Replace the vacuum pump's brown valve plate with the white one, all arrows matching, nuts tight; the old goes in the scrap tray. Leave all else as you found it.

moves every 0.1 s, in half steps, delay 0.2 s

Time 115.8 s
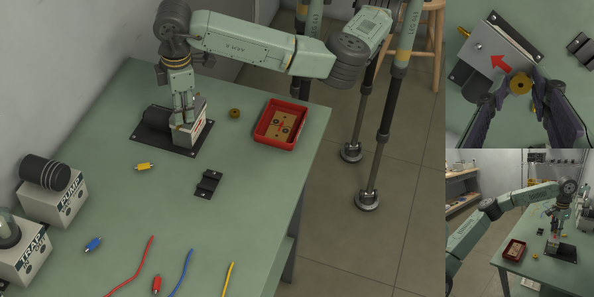C549 R474734489500600500536500407032e560700490

R500500500500376500500
R499500498500376500500
R501500497500376500500
R502498499500376500500
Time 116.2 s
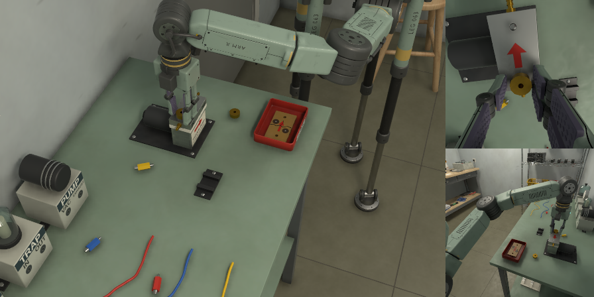C549 R474734489500600500592500461032e561697490

R500500500500378500500
R500500500500374500500
R500500500500378500500
R500500500500378500500
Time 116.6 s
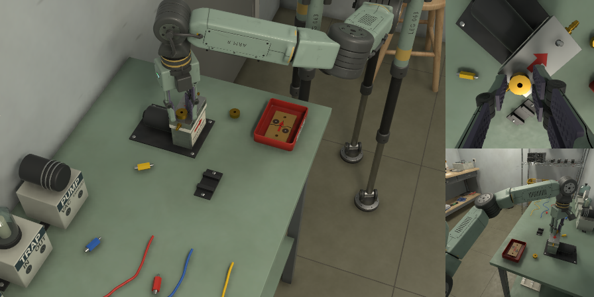C549 R474734489500600500587500549032e562694491

R500500500500376500500
R500498500500376500500
R500500500500378500500
R500500500500376500500
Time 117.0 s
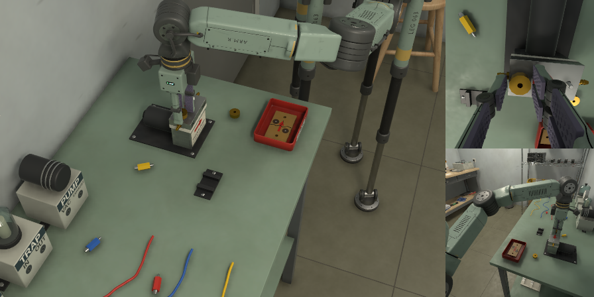C549 R474734488500600500517500599032e563690492

R501500502500374500500e503494501
R502498499500376500500e502500499
R502500499500374500500
R500500500499376498500e498502501
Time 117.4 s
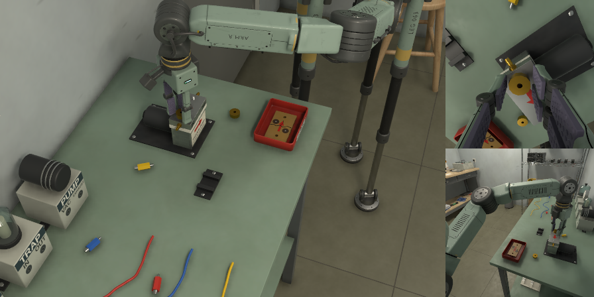C549 R474734489500600500434500575032e563687493

R501500502499376498500
R498502501500376500500e500500500
R500500500500374500500e501504497
R501500502500378500500
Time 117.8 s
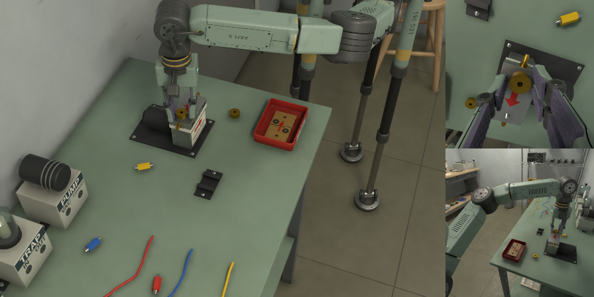C549 R474734489500600500400500496032e563687493

R500500500500386500500
R500498500500426500500
R500500500500470500500
hold
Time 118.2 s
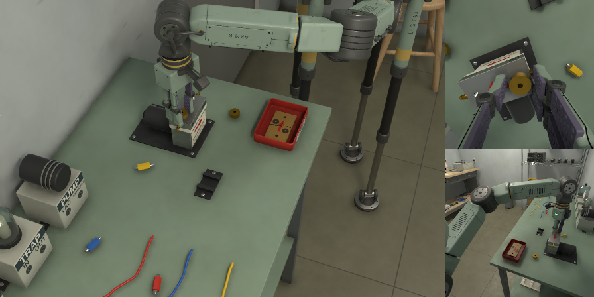C549 R474734489500600500439500420032e564686494

hold
R500498500500516500489
R500500500500538500500
R500500500500572500500
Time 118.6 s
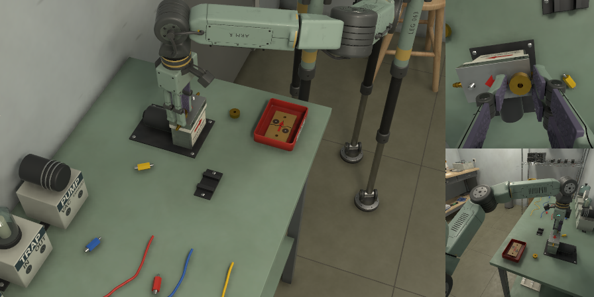C549 R474734489500600500451500413032e564685494

R500500500500604500500
R501500502500620500500
R501500502500624500500
R501500502502626499496e493530490
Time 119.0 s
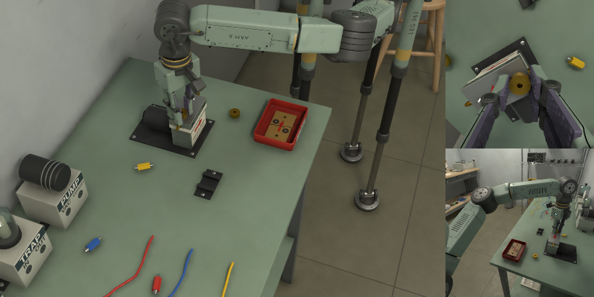C549 R474734488500600500416500446025e563687493

R501500502502624499500
R501500502502624499500
R500500500500624500500
R500500500500622500500
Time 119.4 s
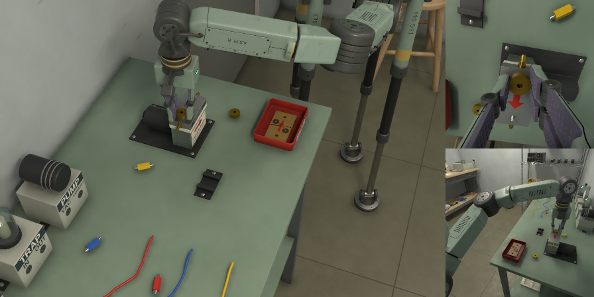C549 R474734488500600500405500532024e562692491

R500500500500624500500
R500500500500626500500
R500500500500624500500
R500500500500626500500
